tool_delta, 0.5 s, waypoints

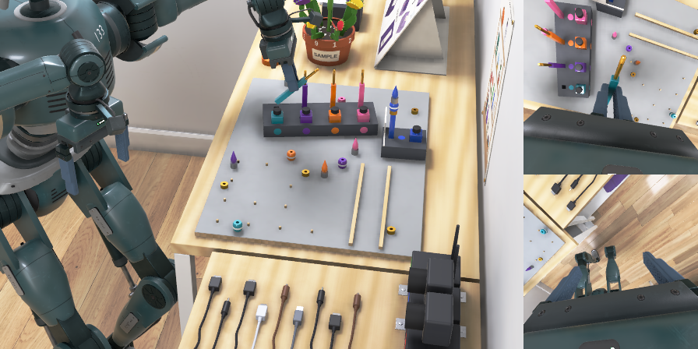R -288 878 1211, 0 100 0, -60 0 -80, 110. L 61 971 1656, 27 96 -3, -12 1 -99, 11. Base. Camera 1967, 0 59 81, 100 1 0

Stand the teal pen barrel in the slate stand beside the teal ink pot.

R500500500 L486420468475532556489 B500500500
